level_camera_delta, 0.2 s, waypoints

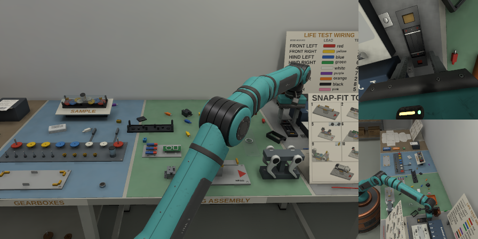R 492 588 1057, 0 100 0, -100 0 2, 55. Camera 616, 0 48 87, 100 0 0

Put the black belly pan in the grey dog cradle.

R500513500499501500500
